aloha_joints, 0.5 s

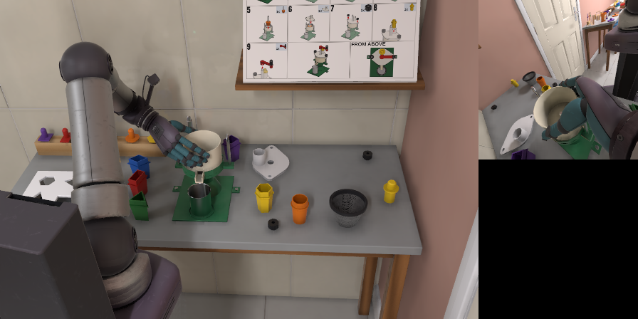R joints -26 49 -4 82 135 -94 28, 539 2 163, 42 -70 -58, -85 -52 1, 96, tips 16 -12 123, 21 108 123, 4 104 126, -13 102 122, -27 99 105. Torso joints 638. Base. Camera -479 -457 952, 75 26 -61, 29 -96 -5
[-0.455, 0.861, -0.062, 1.436, 2.358, -1.633, 0.480, 1.00, 0.016, -0.012, 0.123, 0.021, 0.108, 0.123, 0.004, 0.104, 0.126, -0.013, 0.102, 0.122, -0.027, 0.099, 0.105, 0.638, 0.000, 0.000, 0.000]

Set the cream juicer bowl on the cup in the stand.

[-0.453, 0.831, -0.062, 1.439, 2.357, -1.646, 0.463, 1.00, 0.016, -0.025, 0.114, 0.021, 0.124, 0.112, 0.004, 0.115, 0.120, -0.013, 0.116, 0.117, -0.027, 0.113, 0.096, 0.638, 0.000, 0.000, 0.000]
